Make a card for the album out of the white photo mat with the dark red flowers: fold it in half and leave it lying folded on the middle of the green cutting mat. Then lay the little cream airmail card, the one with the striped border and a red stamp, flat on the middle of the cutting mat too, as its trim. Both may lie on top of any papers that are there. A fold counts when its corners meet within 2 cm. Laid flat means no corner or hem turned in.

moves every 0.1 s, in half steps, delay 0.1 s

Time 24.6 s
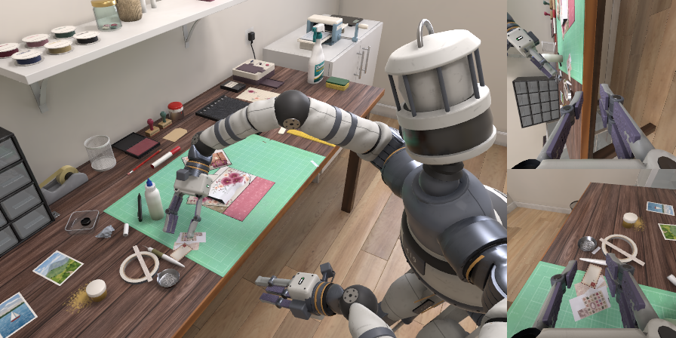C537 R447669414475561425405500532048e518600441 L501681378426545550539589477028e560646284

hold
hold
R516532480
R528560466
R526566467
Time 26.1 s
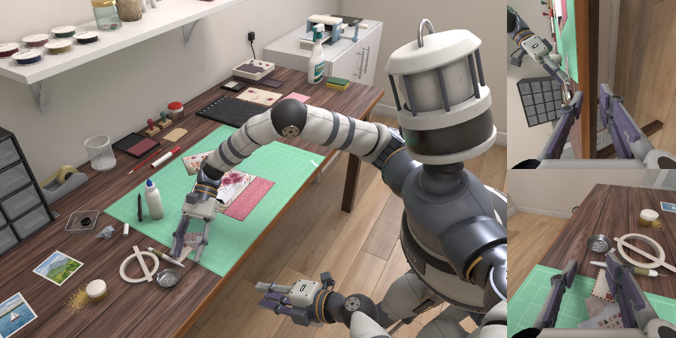C537 R454680406473558423405499532048e518601437 L502683378425544550537590476028e560647284

R547508473
R551508468
R552506467
R552508467
R554506465
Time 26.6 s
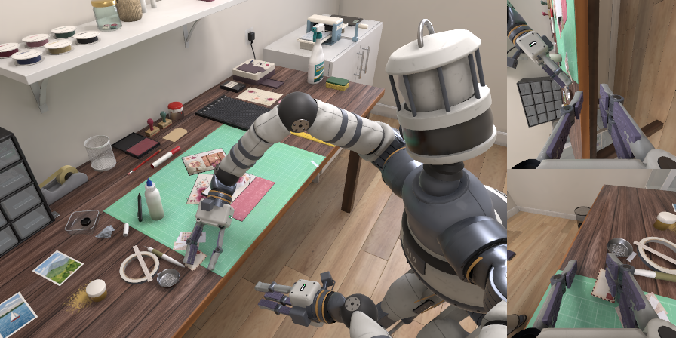C537 R464680399473558423405499532048e522595432 L501683378425544550537590476028e560647284

R553506468
R550506470
R544508472
R539508475
R534506478
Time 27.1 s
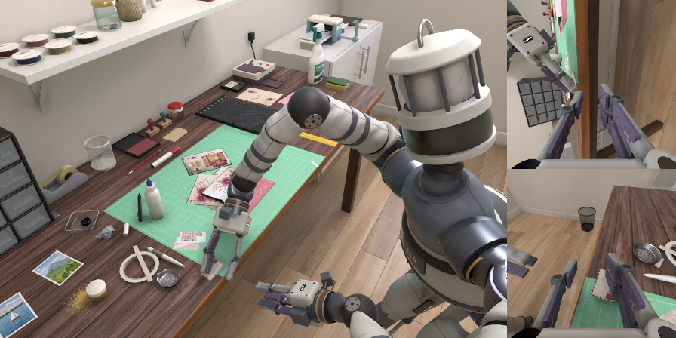C537 R475680392473558423405499532048e527590427 L501683378425544550537590476028e560647284

R528506484
hold
R508506495
R503498498
R502486499
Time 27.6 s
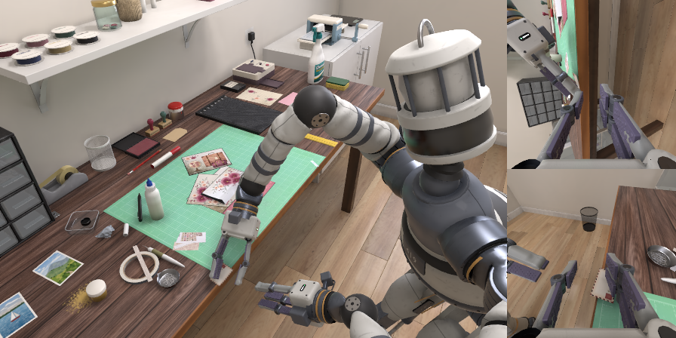C537 R479680389473558423405499532048e529589425 L501683378425544550537590476028e560647284

R496468505
R490452511
R481450519
R476458522
R480474517
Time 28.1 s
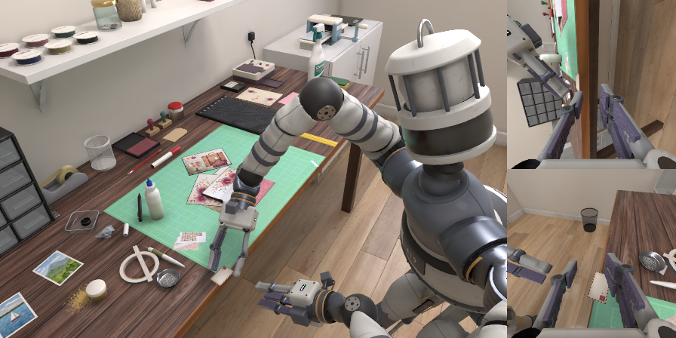C537 R477671392474559423405500532048e532584427 L501683378425544550537590476028e560647284

hold
hold
hold
R503486534502504499500 L467504519
R508470571502508499500 L432506539498500501500
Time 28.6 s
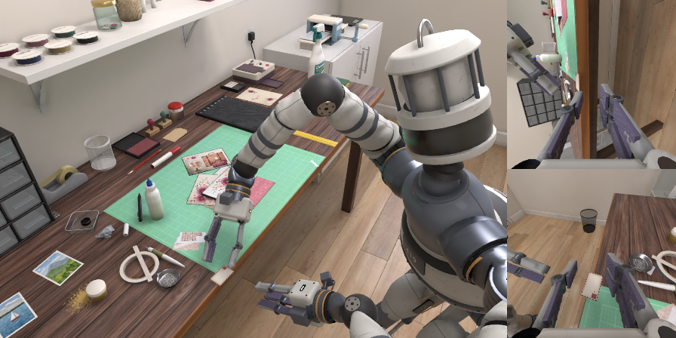C537 R476668395474559423405500532048e533583428 L500683378425544550537590476028e559647285

R510456601502512499500e526474507 L411506554
R514454607503512498500e521488482 L415506552
R515454609505512497500e515496476 L432504539
R516458613503512498500e505498497 L452500529
R513468617503514498500e497498518 L471500518
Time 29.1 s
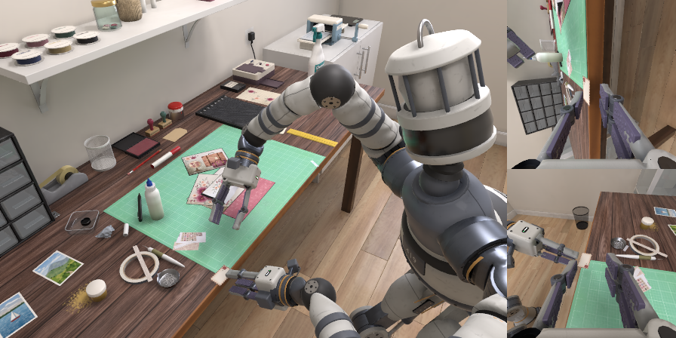C537 R480657423466561428410501543048e537579428 L481684390425544549537590475028e547646298

R513472613503514498500e491500523 L481498512
R510484575503510498500e491502515 L489500505
R504494533e493504504
hold
hold
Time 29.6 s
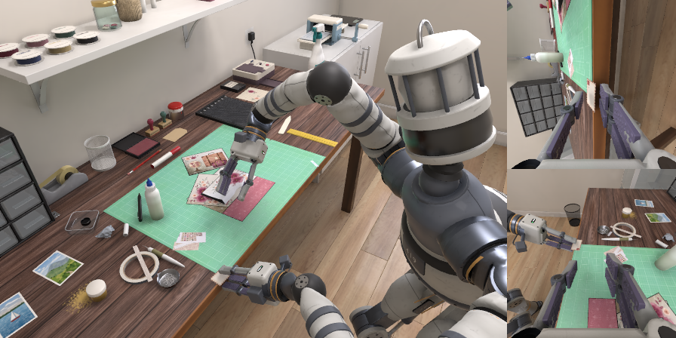C537 R481654436463563431412501548048e536579431 L480684391425544549536590475028e545646300

hold
R506496546502506499500e485512503 L500500500500500500473
R511492591503512498500e468526509
R514490622505518497500e456536521
R515492623505518497500e463526543
R517494622505518497500
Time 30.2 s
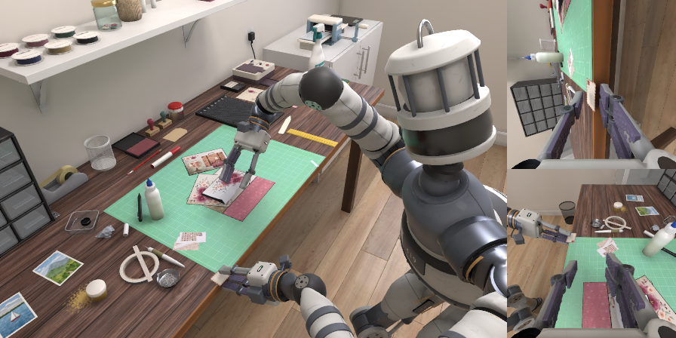C537 R484652455458565437417501556048e530584435 L480684391425544549536590476017e545646300

R517494622505518497500
R516494625505518497500
R516492625505518497500 L500498500
R515492623505518497500 L500492500
R515492623505520497500 L500484500
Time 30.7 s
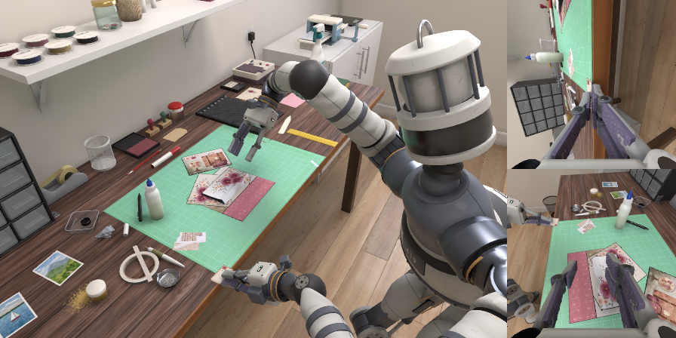C537 R488650482452568445425501566048e528585455 L480684391425544549536590476001e545646300

R515494616505518497500 L500470500
R513496601505516497500 L500460500e498476497
R508498564 L500468500
R504500528503506501500
hold
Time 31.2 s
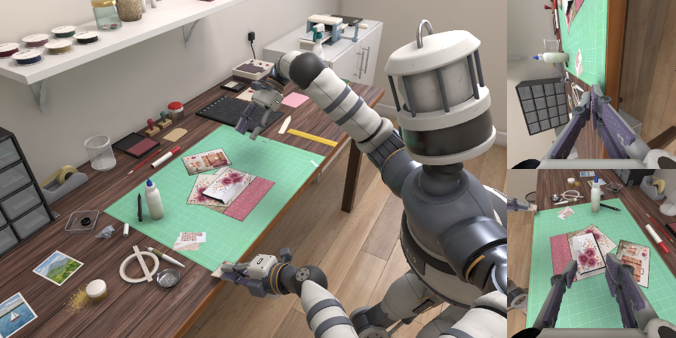C537 R491649504448571452433501574048e529587468 L480677391425544549537590475001e545642299

L500500500
hold
Le503512498
Le508532497
Le512550500
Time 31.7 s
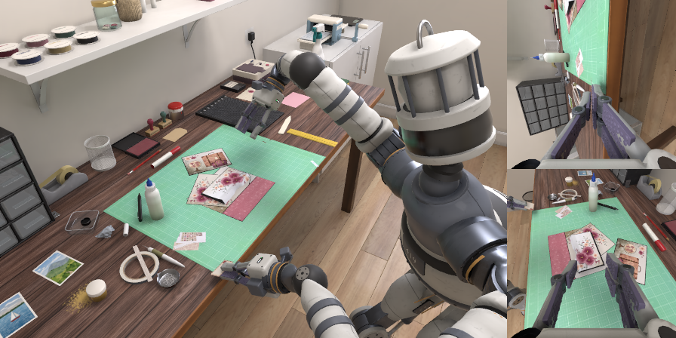C537 R491649504447571453434500575048e530587468 L480677391425544549536590475001e546644299

R500500500 Le513556501
L501498523500508500500
L507492562499518498500
L510486598496528498500
L515488616495532496500
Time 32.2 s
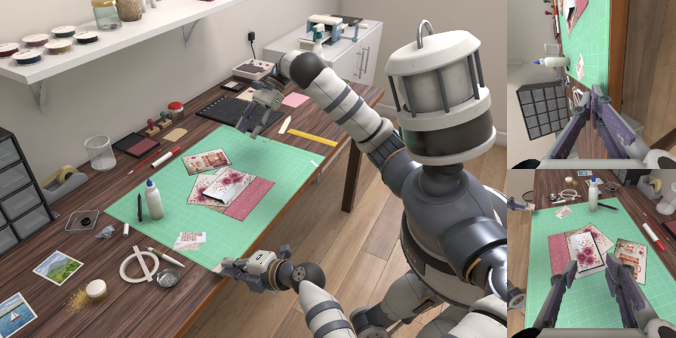C537 R491649504447571453434500575048e530587468 L480676398429545555535589472001e543648305

L517490622495532496500e455466579
L518492624495528496500e461472587
L519494626495528496500e465474594
L519494623497526495500
L521496625497526495500
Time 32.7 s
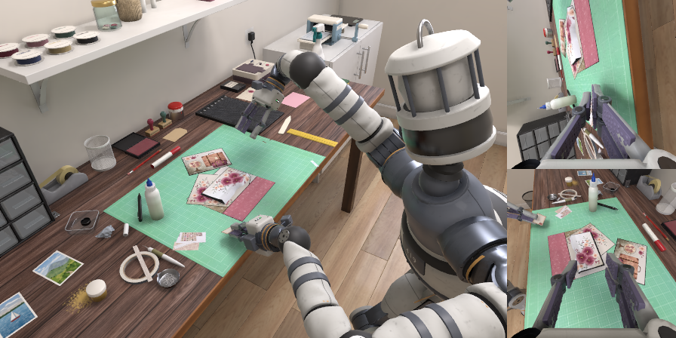C537 R491649504447571453434500575048e530587467 L485675427446550568530587460001e534641326

L521496625496526498500
L515502616497524499500e495484603
L511512602497520499500e502500596
L503524574499512498500
L496534545
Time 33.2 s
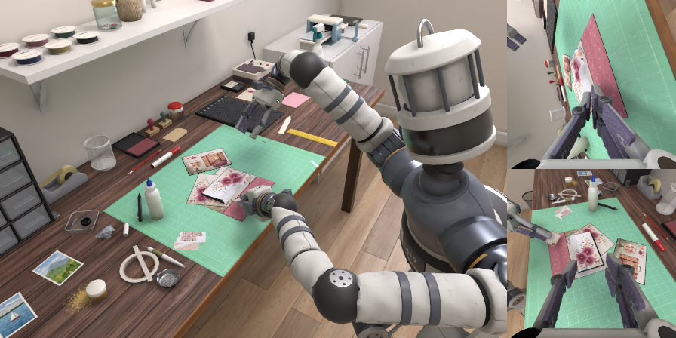C537 R491649504447571453434500575048e530587468 L489676457462553575524585452001e533637350

L492530522500502500500
hold
L498504501
hold
hold
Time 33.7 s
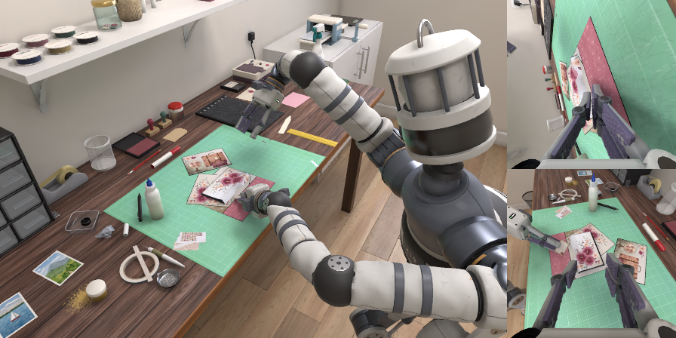C537 R491649504447571453434500575048e530587468 L488680459462553576524585452001e534639353

hold
L500500500500500500515
hold
hold
hold
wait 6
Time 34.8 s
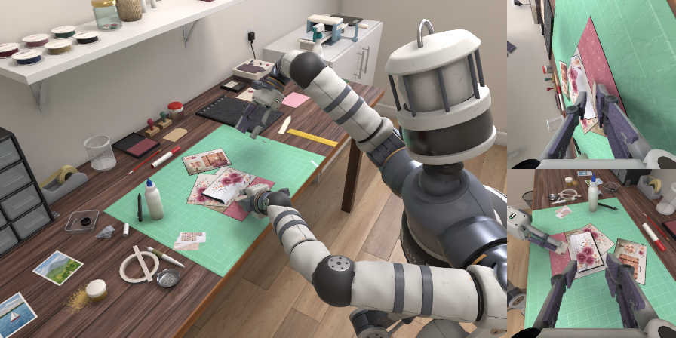C537 R491649504447571453434500575048e530587468 L488680459462553576523585452016e534639353

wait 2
L501500497
L503494493
L506486487
L512470478
L519452466
L521436451
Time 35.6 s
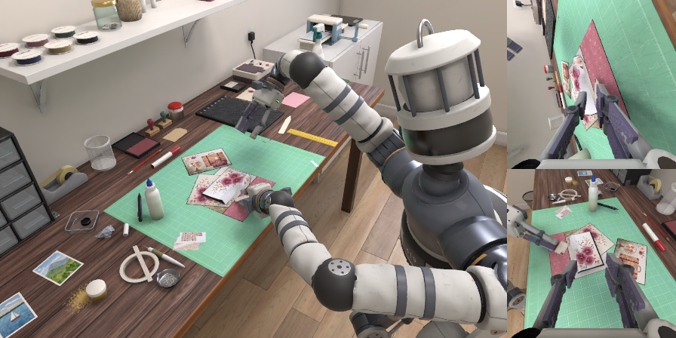C537 R491649504447571453434500575048e530587468 L490675455462553576523585452016e533636348

L519424440
L510418434e502450430
L502418432e507450434
L494422435e511454439
L492428439e514456444
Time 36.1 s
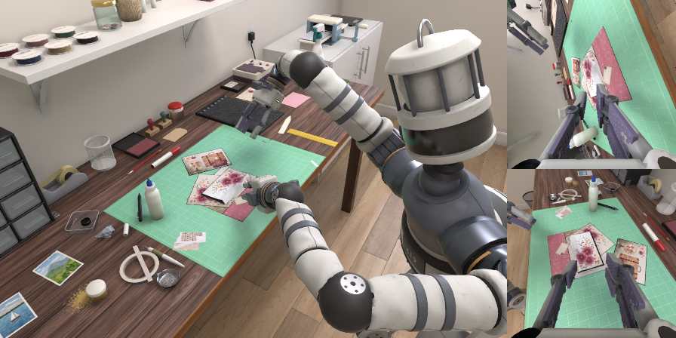C537 R491649504447571453434500575048e530586468 L491655438462553576523585453016e533624331

L494448457e510476463
L498470478e505486482
hold
hold
hold
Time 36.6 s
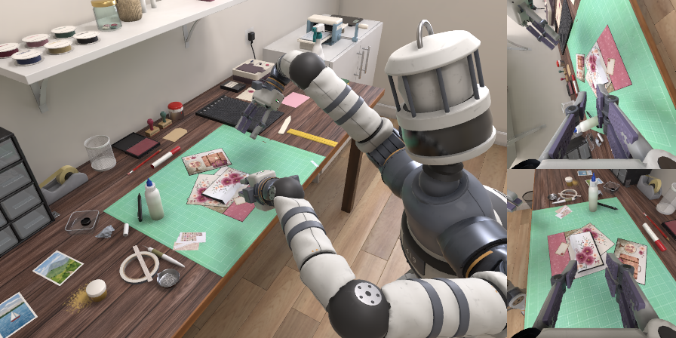C537 R491649504447571453434500575048e530587468 L491649434462553576524585452016e535621326

L500500500
hold
hold
hold
hold
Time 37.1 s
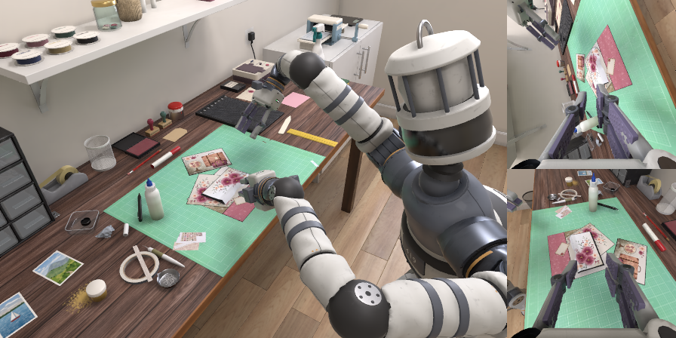C537 R491649504447571453434500575048e530587468 L491649434462553576523585452016e535621326

hold
hold
hold
hold
hold
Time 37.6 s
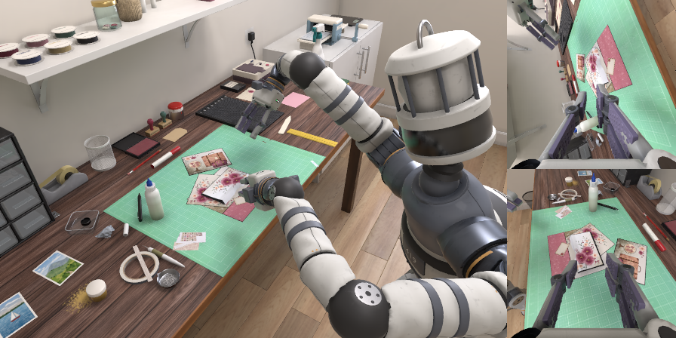C537 R491649504447571453434500575048e530587468 L491649434462553576523585452016e535621326

done
